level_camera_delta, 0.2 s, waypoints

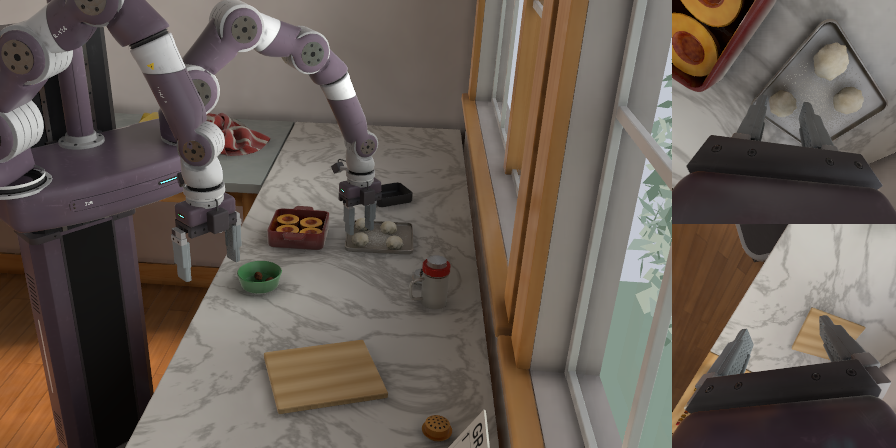R -217 634 1133, 0 100 0, 72 0 69, 94. L 69 806 1635, 1 100 1, 88 -1 47, 47. Base. Camera 854, 1 44 90, 100 -1 0

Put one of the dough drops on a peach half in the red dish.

R500500500 L500506500 B500500500
